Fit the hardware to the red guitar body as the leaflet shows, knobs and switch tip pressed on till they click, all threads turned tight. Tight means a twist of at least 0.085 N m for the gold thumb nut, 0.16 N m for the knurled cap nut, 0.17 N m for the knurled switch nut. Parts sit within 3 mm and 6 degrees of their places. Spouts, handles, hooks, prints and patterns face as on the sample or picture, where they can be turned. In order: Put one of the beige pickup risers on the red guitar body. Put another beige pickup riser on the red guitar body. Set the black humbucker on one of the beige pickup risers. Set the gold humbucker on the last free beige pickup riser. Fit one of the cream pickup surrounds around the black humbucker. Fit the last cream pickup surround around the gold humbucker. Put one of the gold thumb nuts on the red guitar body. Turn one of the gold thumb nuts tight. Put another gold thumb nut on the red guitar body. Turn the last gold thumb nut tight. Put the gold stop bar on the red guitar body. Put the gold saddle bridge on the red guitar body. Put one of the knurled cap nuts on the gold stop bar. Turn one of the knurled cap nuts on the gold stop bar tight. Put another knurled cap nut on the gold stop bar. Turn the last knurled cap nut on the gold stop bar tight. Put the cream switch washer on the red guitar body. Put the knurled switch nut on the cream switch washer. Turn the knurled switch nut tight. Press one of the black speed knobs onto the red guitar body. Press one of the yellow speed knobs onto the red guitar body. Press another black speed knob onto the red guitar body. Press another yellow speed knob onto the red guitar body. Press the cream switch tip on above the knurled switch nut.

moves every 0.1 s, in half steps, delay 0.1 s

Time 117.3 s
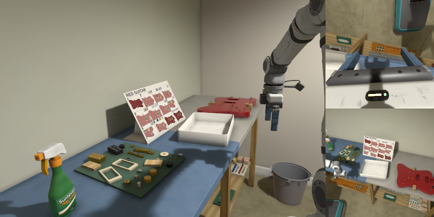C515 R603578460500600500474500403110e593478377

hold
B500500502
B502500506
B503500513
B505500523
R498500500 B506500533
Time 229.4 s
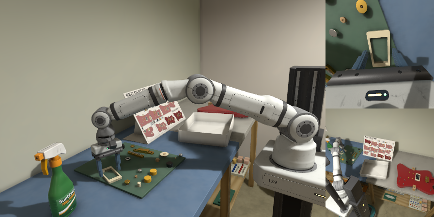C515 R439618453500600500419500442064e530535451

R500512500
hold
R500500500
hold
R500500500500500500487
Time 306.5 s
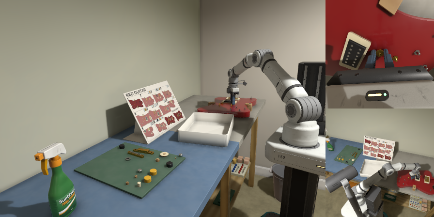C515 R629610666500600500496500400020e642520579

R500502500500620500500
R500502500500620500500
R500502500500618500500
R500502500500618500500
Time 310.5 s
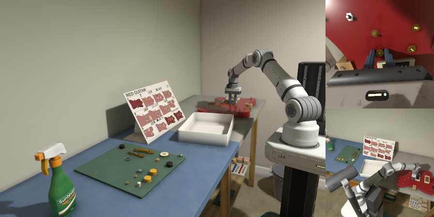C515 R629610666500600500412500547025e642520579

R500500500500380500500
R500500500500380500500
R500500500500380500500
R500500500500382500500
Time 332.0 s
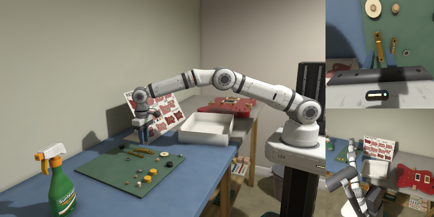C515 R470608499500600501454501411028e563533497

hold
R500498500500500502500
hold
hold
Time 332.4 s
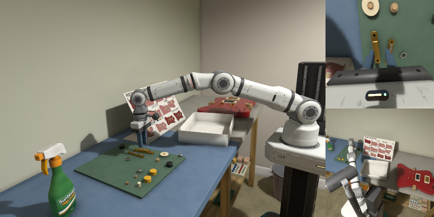C515 R469610498500600500457500410028e561537496

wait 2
R499500514
R500500524
R500500522
R501498508
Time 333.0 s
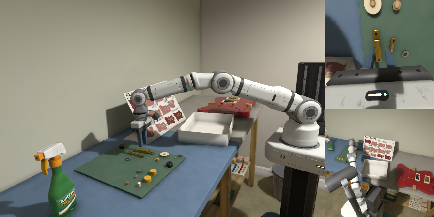C515 R469610500500600500457500410028e561537497

hold
hold
R500510502
R500522500
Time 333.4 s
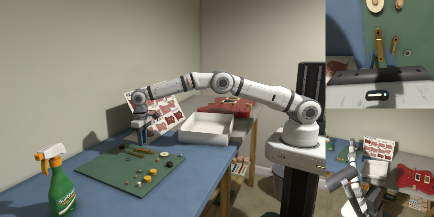C515 R469610501500600500457500410028e562537498

R500536500
R500540500
R500536500
R500524500
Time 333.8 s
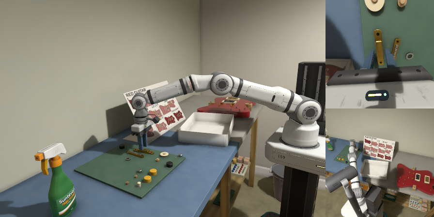C515 R469616501500600500457500410028e561539498

R500512500
hold
hold
hold
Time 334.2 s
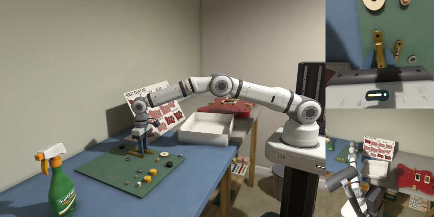C515 R469620501500600500457500410028e560541498

R500498500500500500484
hold
hold
hold
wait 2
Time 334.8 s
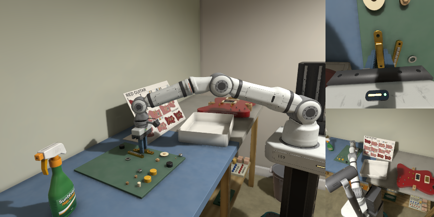C515 R469619501500600500457500410019e560541498

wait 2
R500480500
R504458502
R521434517
R546424533
R574424553
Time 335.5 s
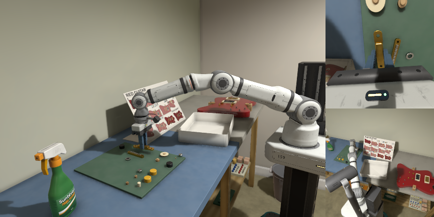C515 R471613502500600500457500410019e562535498

R595434565500502500500
R604446577
R606452579500502498500
R608458580500502498500
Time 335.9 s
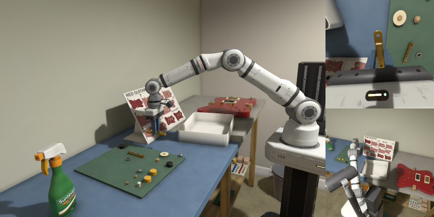C515 R488599515499600500456500410019e577511504

R608464582500502498500
R606468587500502498500
R605470589500502498500
R603474591
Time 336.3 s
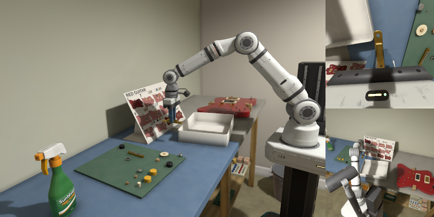C515 R510591531499600500455500411019e593496510

R601478593502502500500
R599484597
R597486599500502498500
R596490601500502498500
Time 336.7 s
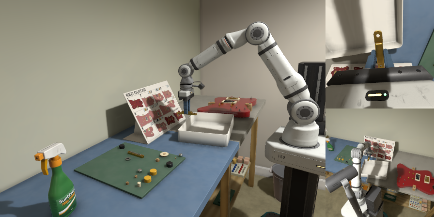C515 R531587550499600500454500411019e608487516

R594494604
R592498606502502500500
R588500608
R586504610500502498500
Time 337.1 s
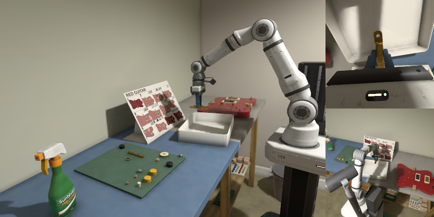C515 R551586571499600500452500412019e618484522

R582506612500502498500
R582508614
R580510615502502500500
R580510615502504500500
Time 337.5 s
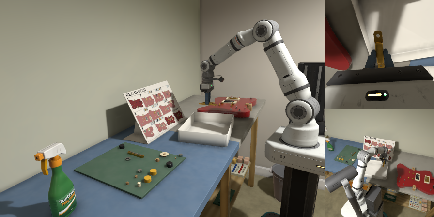C515 R568587593500600499451499413019e623485531

R578512615
R577512617
R575514617
R575516617500502500500
